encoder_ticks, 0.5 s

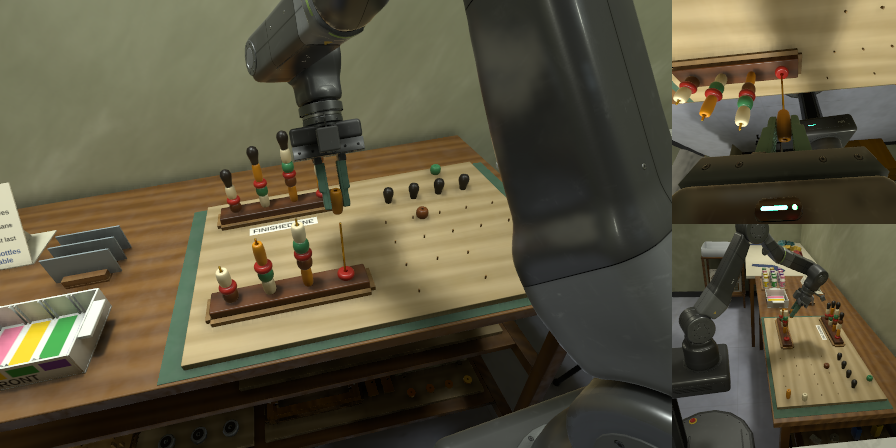R joints -20 43 72 12 93 23, 495 138 199, -49 4 -87, -9 -100 0, 19. Torso joints 472. Base. Camera 16 243 533, 77 -16 -61, -27 -96 -9
1823,2533,2866,2184,3104,2307,19,472,0,0,2048

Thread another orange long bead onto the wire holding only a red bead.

1815,2520,2904,2187,3078,2308,15,472,0,0,2048
